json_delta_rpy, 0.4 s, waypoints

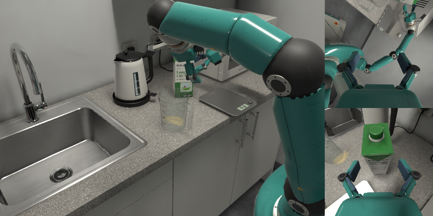R 770 -173 147, 52 69 -50, 80 -60 0, 96. L 440 169 357, 16 -69 -70, 51 -55 66, 96. Camera -55 732 666, 64 -56 -52, -66 -75 -1

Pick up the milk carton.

{"right": {"position": {"x": 12.8, "y": 17.6, "z": -17.2}, "rotation": {"roll": 0.0, "pitch": 0.1, "yaw": 0.1}, "grip": 0.59}, "left": {"position": {"x": 38.3, "y": -38.4, "z": -24.9}, "rotation": {"roll": 11.5, "pitch": -4.2, "yaw": -9.4}}}
